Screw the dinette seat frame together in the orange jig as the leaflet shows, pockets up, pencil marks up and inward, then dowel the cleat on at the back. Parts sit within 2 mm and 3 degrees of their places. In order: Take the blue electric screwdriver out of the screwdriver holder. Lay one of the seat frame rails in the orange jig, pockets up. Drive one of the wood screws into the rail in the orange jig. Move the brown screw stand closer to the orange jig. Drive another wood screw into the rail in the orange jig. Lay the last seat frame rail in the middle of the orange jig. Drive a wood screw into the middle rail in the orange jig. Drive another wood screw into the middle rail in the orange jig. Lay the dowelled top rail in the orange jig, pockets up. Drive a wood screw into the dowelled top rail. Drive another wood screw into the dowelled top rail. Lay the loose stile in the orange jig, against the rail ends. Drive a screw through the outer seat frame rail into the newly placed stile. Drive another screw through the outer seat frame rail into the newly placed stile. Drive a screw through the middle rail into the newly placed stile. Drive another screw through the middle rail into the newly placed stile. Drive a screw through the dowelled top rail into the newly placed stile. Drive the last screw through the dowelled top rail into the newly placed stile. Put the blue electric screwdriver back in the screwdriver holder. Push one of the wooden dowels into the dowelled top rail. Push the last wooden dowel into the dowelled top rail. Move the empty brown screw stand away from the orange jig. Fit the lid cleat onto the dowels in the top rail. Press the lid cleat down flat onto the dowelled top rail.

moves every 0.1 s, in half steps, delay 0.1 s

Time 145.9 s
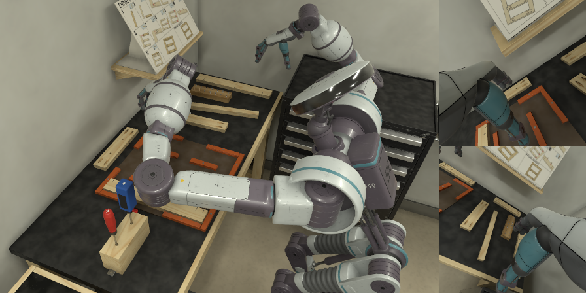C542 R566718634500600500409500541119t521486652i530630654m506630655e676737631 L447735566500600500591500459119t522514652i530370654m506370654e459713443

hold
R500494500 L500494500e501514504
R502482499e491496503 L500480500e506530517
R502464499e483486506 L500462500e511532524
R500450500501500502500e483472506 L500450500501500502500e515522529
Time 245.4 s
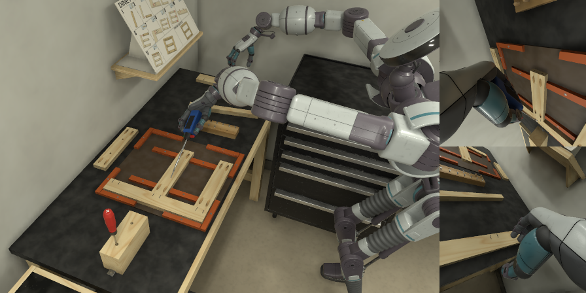C542 R536765709494600499410494458069t521513653i530603654m506603654e667693690 L477761555467533412576453454035t523469653i529413655m505414654e545678492

L490572484484506504500e493602492
L495552487492504503500e495576487
L497524492e497540486
hold
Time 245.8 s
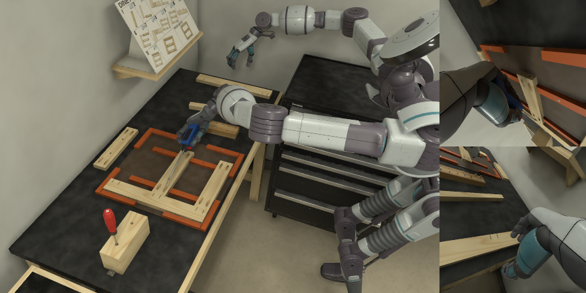C542 R536765708494600499410494458069t521513653i530603654m506603654e667693690 L475770552465527411575452455035t523469653i529413655m505414654e544694490

hold
hold
L498510494
L496518489
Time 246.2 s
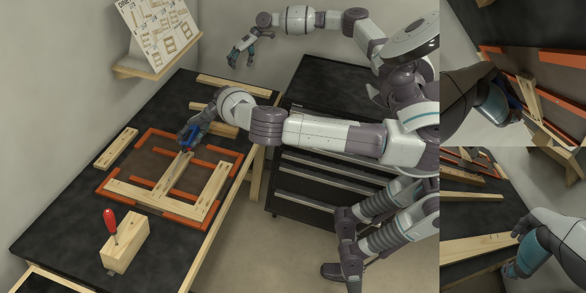C542 R536765708494600499410494458069t521513653i530603654m506603654e667693690 L475771552464527411575452455035t523469653i529413655m505414654e544695490

L493518479
L489512474
L488510466
L486510461
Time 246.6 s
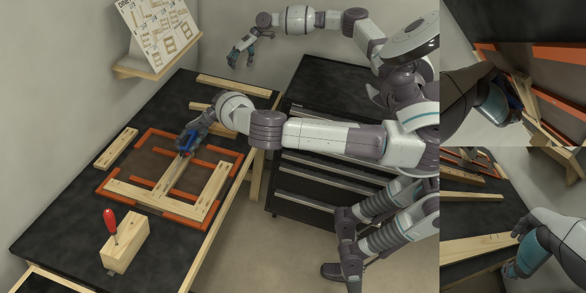C542 R536765708494600499410494458069t521513653i530603654m506603654e667693690 L473774547464527411575452455035t523469653i529413655m505414654e543696486

L485508463e494496472
L488506472e497494480
L488506472
L488506472
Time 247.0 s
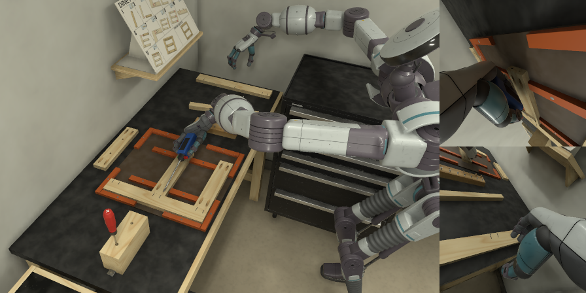C542 R537765709494600499410494458069t521513653i530603654m506603654e667693690 L472774545464527411575452455035t524469653i529413655m505415654e543696484

L488508472
hold
L487508471
L487508469
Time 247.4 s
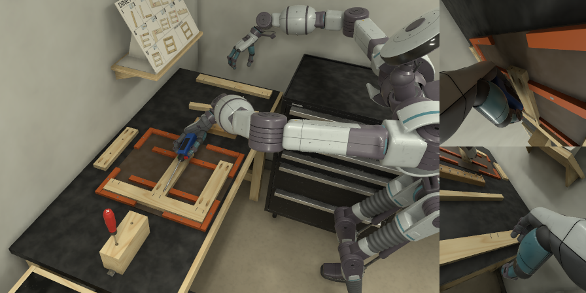C542 R536765709494600499410494458069t521513653i530603654m506603654e667693690 L472775544464527411575452455035t524469653i529413655m505415654e543696484

hold
L484506468
hold
L484506468
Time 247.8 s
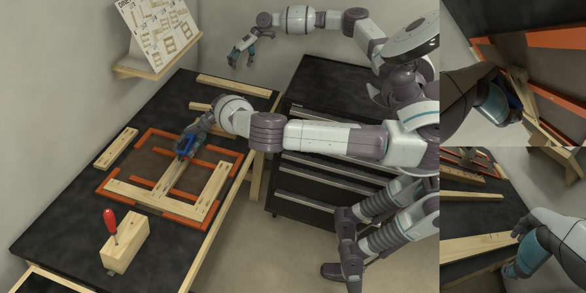C542 R536765709494600499410494458069t521513653i530603654m506603654e667693690 L472774544464527411575452455035t525469653i529413655m505415654e543696483

hold
L484506468
L484506468
L484506468
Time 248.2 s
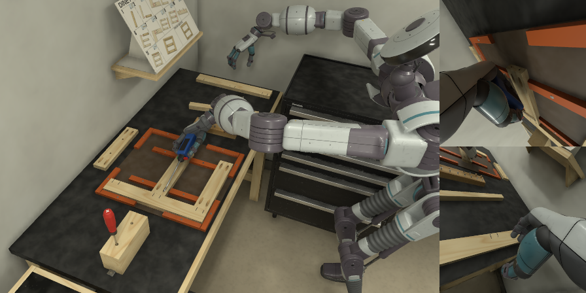C542 R536765709494600499410494458069t521513653i530603654m506603654e667693690 L472774544464527411575452455035t525469653i528413655m505415654e543696483

hold
L484506468
L484506468
L484506468
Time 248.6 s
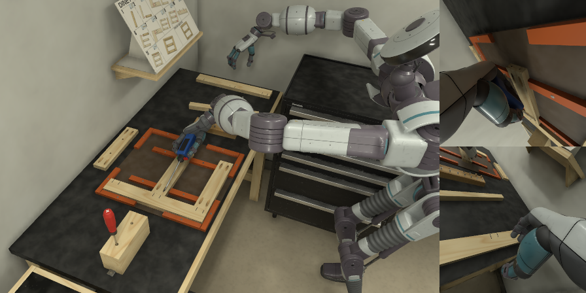C542 R536765709494600499410494458069t521513653i530603654m506603654e667693690 L471774543464528411576453455035t526469653i528413655m505415654e543696482

L484508468
L484508468
L483506466499500498500
hold
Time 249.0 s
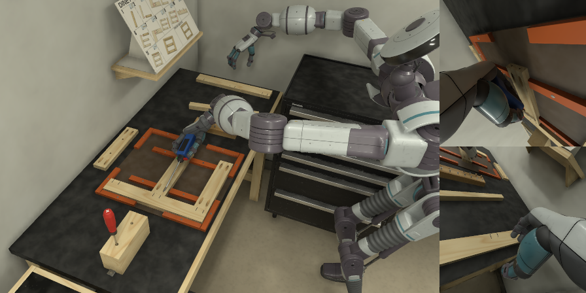C542 R536765709494600499410494458069t521513653i530603654m506603654e667693690 L471774543464528411576453455035t527469653i528413655m505416654e543696482

hold
L485508465
hold
L483510466
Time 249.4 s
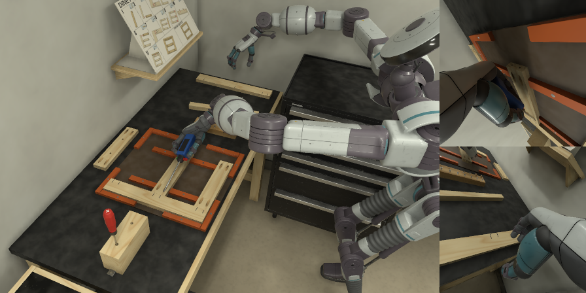C542 R536765709494600499410494458069t521513653i530603654m506603654e667693690 L471774543464528411576453455034t527469653i528413655m505416654e543696482

L483510464
hold
L485508463
L482510462
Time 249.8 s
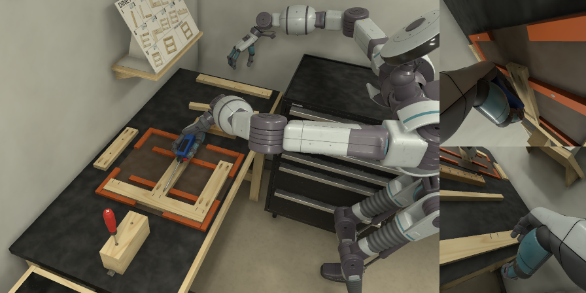C542 R536765709494600499410494458069t521513653i530603654m506603654e667693690 L471774542464528411576453455034t528469653i528413655m505416653e543696481

L482510462
L482510462
L482510462
L482510462
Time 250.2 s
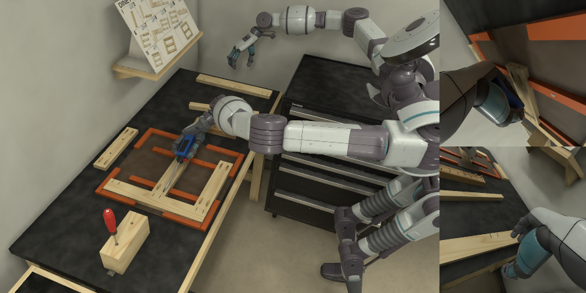C542 R536765709494600499410494458069t521513653i530603654m506603654e667693690 L471774542464528411576453455034t529469653i528413655m505417653e543696481

hold
hold
hold
hold
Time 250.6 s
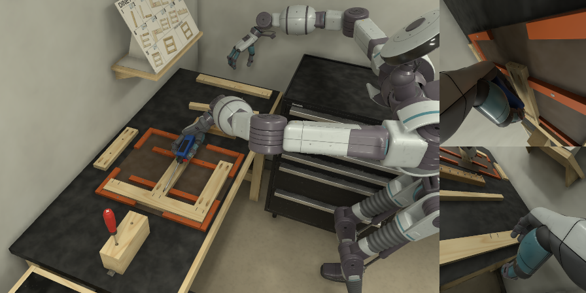C542 R536765709494600499410494458069t521513653i530603654m506603654e667693690 L470774542464528411576453455034t529469653i528413655m505417653e543696481

L485508463
hold
hold
hold
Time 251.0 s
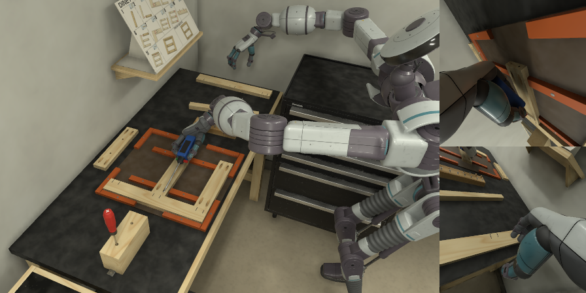C542 R536765709494600499410494458069t521513653i530603654m506603654e667693690 L471774541464528411576454455033t534469653i527412655m505419653e543696481

R485502499502500499500 L492504484
R473506501 L499498504
R467512503502502499500 L510490528e504492528
R475514507501506502500 L518478544t494465488m501510496e505488538
R488510507 L521460548e505480532
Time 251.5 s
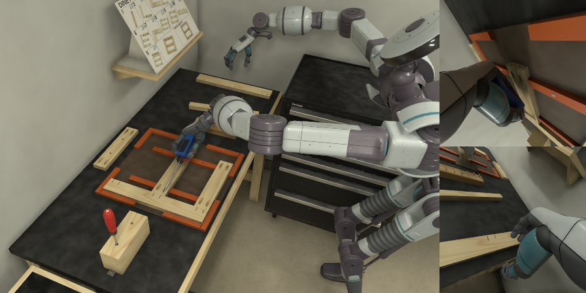C542 R530767708494600500409495458069t521513653i530603654m506603654e661694689 L471773544465528411576452455035t527469654i528412655m505415654e543695485

L519442536e502472518
L523424528505502496500e499456498
L531418527512504491500e497448486
L548414534518506485500
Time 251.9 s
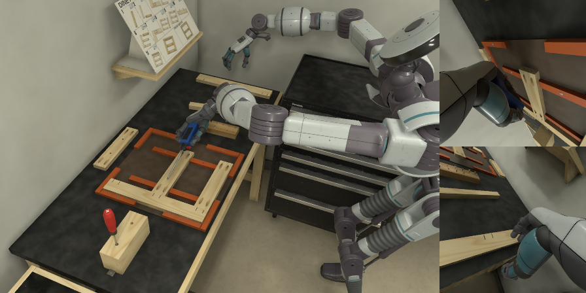C542 R530768710493600499409494460069t521513653i530603654m506603654e661694689 L476761553464530412574452453035t527469654i529412655m506415654e543687486

L567416544525508480500
L580414550532512476500
L586414550537512472500e496464448
L587414545538512471500e497472450
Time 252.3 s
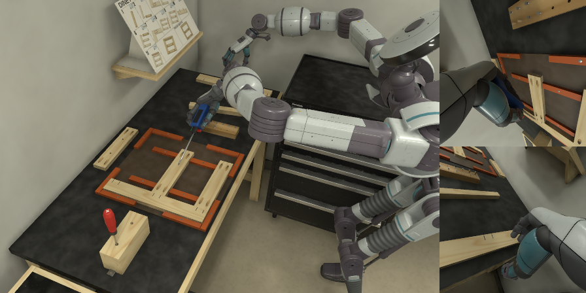C542 R530768710493600499409494460069t521513653i530603654m506603654e661694689 L490745562463551422563452438035t526469654i529412655m506415654e543678477

L585418541540514469500e497482446
L580422539540514469500
L574428535540514469500
L565438532537512472500
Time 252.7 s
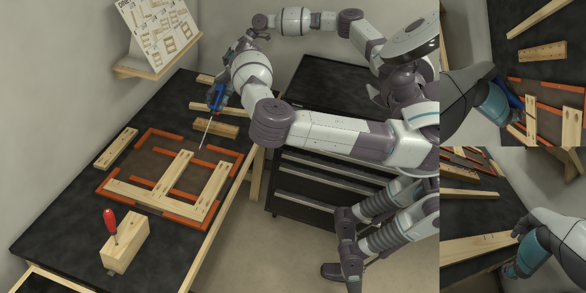C542 R530768710493600499409494460069t521513653i530603654m506603654e661694689 L509728573470580448544462418035t526469654i529412655m506415654e542676467

L554448527532510476500
L541466519525508480500
L526478514516506486500
L513488506509502490500
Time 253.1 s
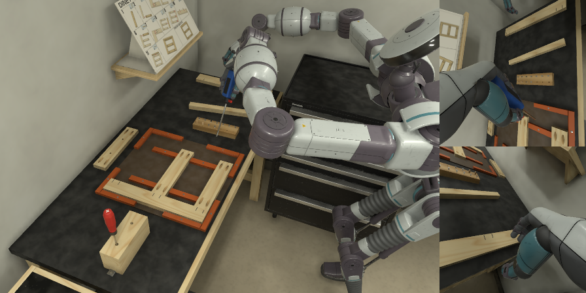C542 R530768710493600500409494460069t521513653i530603654m506603654e661694689 L518720578478591464534472410035t526469654i529412655m506415654e542680461

hold
hold
hold
hold
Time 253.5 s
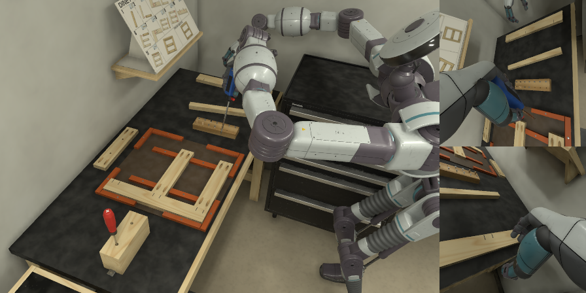C542 R530768710493600500409494460069t521513653i530603654m506603654e661694689 L519720579481592466533474409035t526469654i529412655m506415654e542681461

B504503496
B511509490
B519517483
L495502498500500500500 B526523477
B532528471
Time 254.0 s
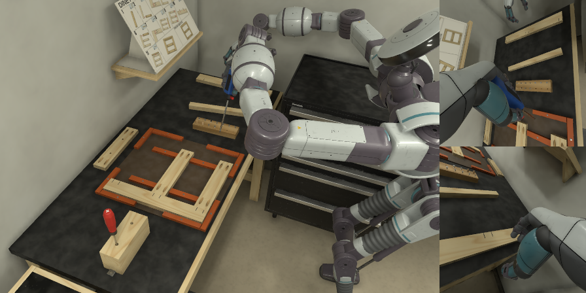C542 R532768712493600500407493464069t521513653i530603654m506603654e661694685 L515720581479592467529474408035t526469654i529412655m506415654e532681462

B537531467
B540533464
B541534463
B540534463
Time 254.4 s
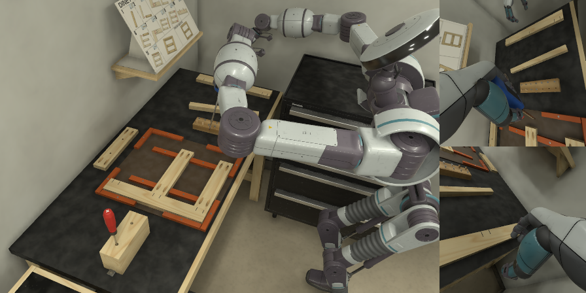C542 R534768714493600501404494472069t521513653i530603654m506603654e661694675 L506720586476592469521474406035t526469654i529412655m506415654e510681467

B538532465
B535529468
B530525473
B523520479
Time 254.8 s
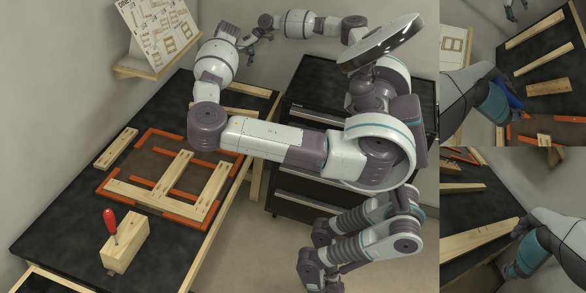C542 R537768717493600501402494483069t521513653i530603654m506603654e660694666 L495720593473592472511474404035t526469654i529412655m506415654e490681473

B515513486
L504496501 B507506493
hold
hold
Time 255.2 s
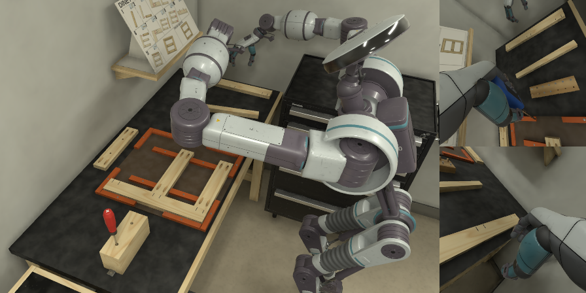C542 R538768718494600501401494485069t521513653i530603654m506603654e659694664 L493720595473592472508474404035t526469654i529412655m506415654e484681475

hold
hold
hold
L506494500506504494500
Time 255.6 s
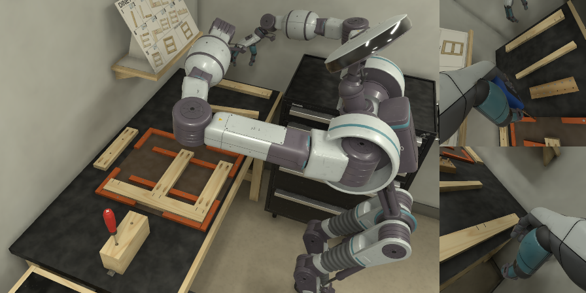C542 R538768718493600501401494485069t521513653i530603654m506603654e659694664 L494720595472592472508474404035t526469654i529412655m506415654e484681475

L517490500512506487500
L527488499520510478500
L530486500523514470500
L528492501524516468500
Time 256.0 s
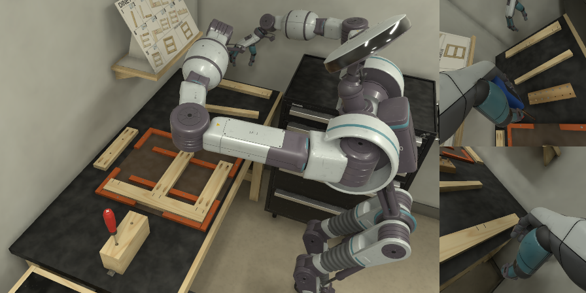C542 R538768718493600501401494485069t521513653i530603654m506603654e659694664 L498718596482597483500483401035t526469654i529412655m506415654e483688469

L523496504523514468500
L517500505518510474500
L513498506513508483500
hold
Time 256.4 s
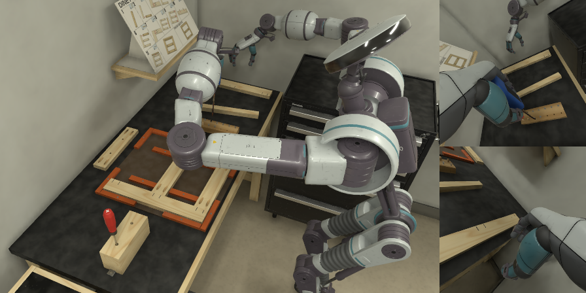C542 R538768718493600501401494485069t521513653i530603654m506603654e659694664 L503718597500600499490499401035t526469654i529412655m506415654e482699465

hold
hold
hold
hold
hold
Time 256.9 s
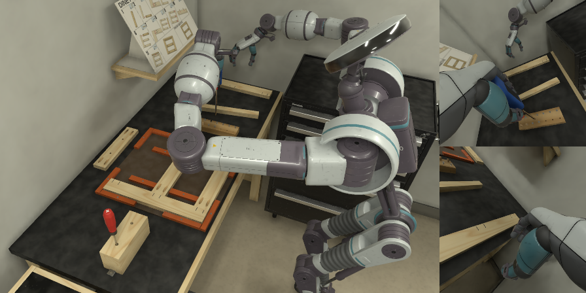C542 R538768718493600501401494485069t521513653i530603654m506603654e659694664 L504718597502600500488501401035t526469654i529412655m506415654e482699465

L502500499
hold
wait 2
L499512503
L498530505e501514497
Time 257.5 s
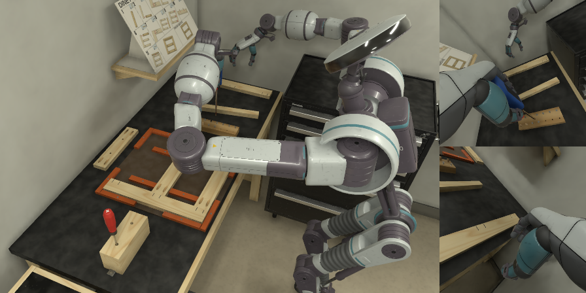C542 R538768718493600501401494485069t521513653i530603654m506603654e659694664 L504719598502600500489501401035t526469654i529412655m506415654e482700465

L498546505e501520497
L497550503502500499500e502528493
L499548503e502530493
L499538503e502522495
